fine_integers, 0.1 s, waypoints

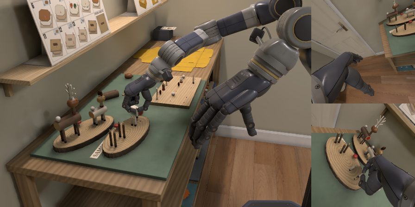R 600 -26 60, 8 1 -100, 98 18 8, 0, tips 18 37 106, 19 55 108, 6 45 63, -10 42 56, -22 42 51. L 374 380 233, 0 0 -100, -99 -17 0, 96, tips 15 12 123, 21 -106 124, 4 -106 125, -13 -107 122, -28 -104 102. Base. Camera 475 897 565, 5 -89 -45, -100 -4 -3
60047,-2585,5957,19739,23746,862,0,1773,3693,10563,1929,5457,10762,648,4478,6299,-1013,4236,5620,-2212,4184,5088,37393,38047,23339,23971,-20238,22,9600,1508,1204,12307,2108,-10568,12423,401,-10621,12530,-1251,-10688,12155,-2813,-10438,10221,0,0,0

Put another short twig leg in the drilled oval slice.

60327,-2808,5287,19738,23744,856,1,1842,4055,10360,1987,5064,10558,646,4500,6362,-1060,4178,5646,-2155,4200,5160,37362,38018,23366,23979,-20247,11,9600,1508,1204,12307,2108,-10568,12423,401,-10621,12530,-1252,-10688,12155,-2813,-10438,10221,17,2,0
